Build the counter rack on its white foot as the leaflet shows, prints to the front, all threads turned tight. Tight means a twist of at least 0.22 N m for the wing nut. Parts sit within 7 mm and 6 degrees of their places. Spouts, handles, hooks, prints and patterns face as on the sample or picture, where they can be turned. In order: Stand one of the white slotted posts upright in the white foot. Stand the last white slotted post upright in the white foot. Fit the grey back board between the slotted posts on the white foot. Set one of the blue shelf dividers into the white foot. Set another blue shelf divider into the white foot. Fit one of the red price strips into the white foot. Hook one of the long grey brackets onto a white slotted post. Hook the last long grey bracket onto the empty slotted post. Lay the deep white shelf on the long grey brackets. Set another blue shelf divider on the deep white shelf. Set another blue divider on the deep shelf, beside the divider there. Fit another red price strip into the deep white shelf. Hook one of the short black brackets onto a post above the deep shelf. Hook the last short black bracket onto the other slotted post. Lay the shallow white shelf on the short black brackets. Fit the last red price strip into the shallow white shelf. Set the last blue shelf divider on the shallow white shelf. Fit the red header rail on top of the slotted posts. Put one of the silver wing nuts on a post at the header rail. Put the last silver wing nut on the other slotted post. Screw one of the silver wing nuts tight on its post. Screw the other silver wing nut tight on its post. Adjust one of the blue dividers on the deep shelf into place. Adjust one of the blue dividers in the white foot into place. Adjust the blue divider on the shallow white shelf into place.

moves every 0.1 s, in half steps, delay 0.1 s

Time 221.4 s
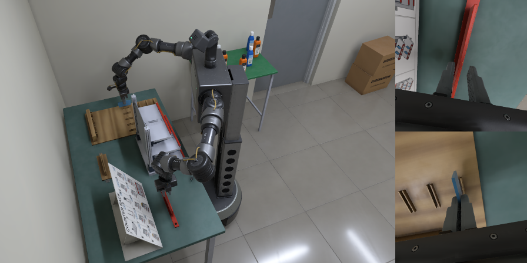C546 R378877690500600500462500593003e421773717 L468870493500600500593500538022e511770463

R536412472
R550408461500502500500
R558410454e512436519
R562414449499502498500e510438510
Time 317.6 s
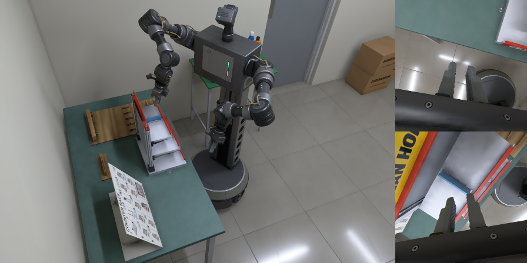C546 R450793589478598498532509594020e444696642 L529840548472593476458511590018e584744525

R488526494502462509500 L556472459501498489500
R486526495502462509500 L536482475
R486522495502462509500 L514490489
R484522495503460510500e486518495 L503498498
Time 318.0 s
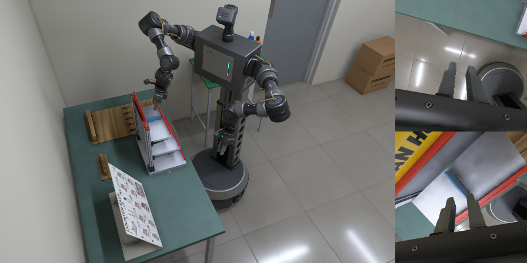C546 R448798588474596494506508600020e444698640 L541834539480595477457513590018e598737525

R485522494503460510500e485522494
R488522494505464509500
R489520496506466511500
R492518496505470509500
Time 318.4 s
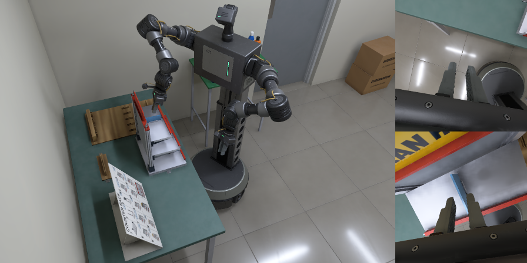C546 R445803587470595489478505598020e442702639 L541834538480595476457513589018e599737525

R495514497505478506500
R496510498504486505500
hold
hold
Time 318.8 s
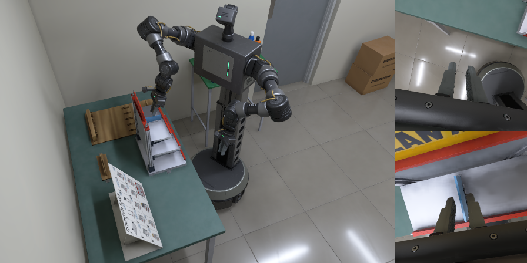C546 R444806586467594487463500593020e443703637 L541834538480595476457513589018e599737525

R498498501
hold
hold
hold
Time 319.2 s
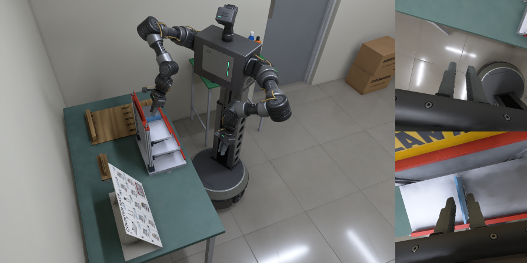C546 R444806586467593487462500592020e443703637 L541834538480595476457513589018e599737525

R502500499
hold
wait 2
R502512503
R504526505
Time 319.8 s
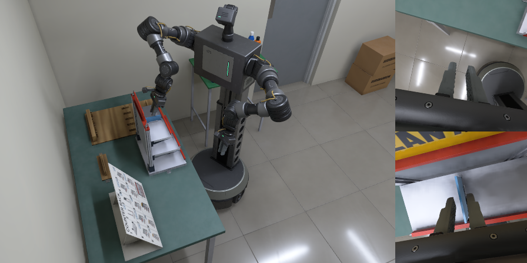C546 R444806586467593487462500592020e443704637 L541834538480595476457513589018e599737525

R502536503498500501500e489528489
R501538502e480540488
R498534501e481538489
R498530501
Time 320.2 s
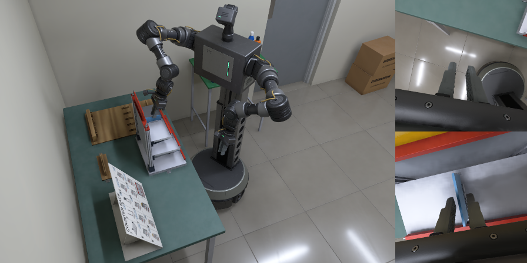C546 R444812586466593486462500592020e441708635 L541834538480595476457513589018e599737525

hold
R503506500
hold
R501500502500500500480
